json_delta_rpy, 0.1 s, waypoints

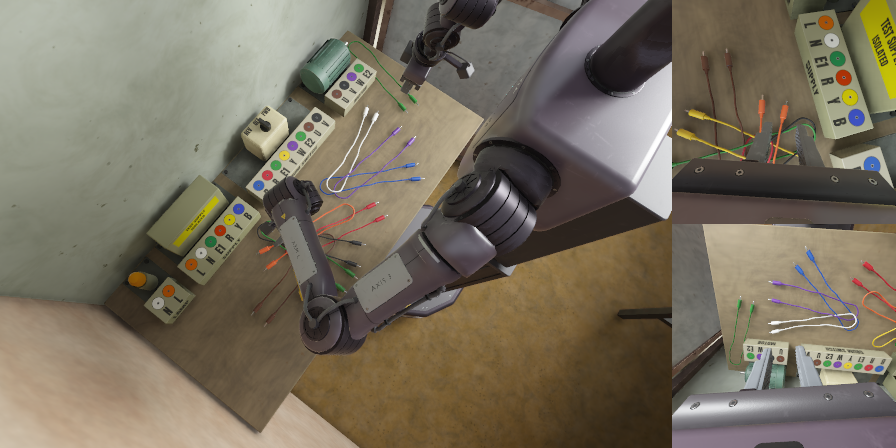R 333 -91 1145, 12 -6 -99, -15 99 -8, 30. L 402 374 935, 20 42 -88, 94 -33 6, 30. Base. Camera 173 486 1939, 11 -23 -97, -81 -59 5

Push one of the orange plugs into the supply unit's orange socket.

{"right": {"position": {"x": -1.0, "y": 0.7, "z": 0.0}, "rotation": {"roll": 0.1, "pitch": 0.4, "yaw": 0.0}}, "left": {"position": {"x": 1.5, "y": -5.2, "z": -38.0}, "rotation": {"roll": 3.4, "pitch": 2.2, "yaw": -5.5}}}
